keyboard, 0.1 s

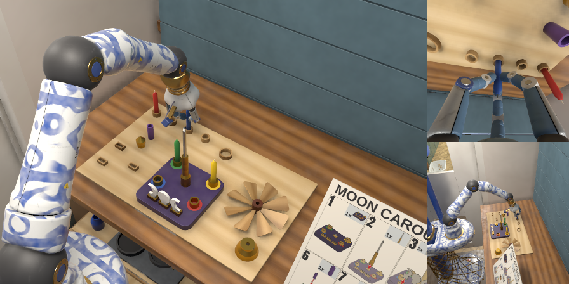R -46 842 915, 14 94 31, -62 -17 77, 10, tips 0 -12 146, 11 6 147, -12 7 146. Camera 921, 2 72 69, 100 -3 0

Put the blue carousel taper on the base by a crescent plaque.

> r4 x10
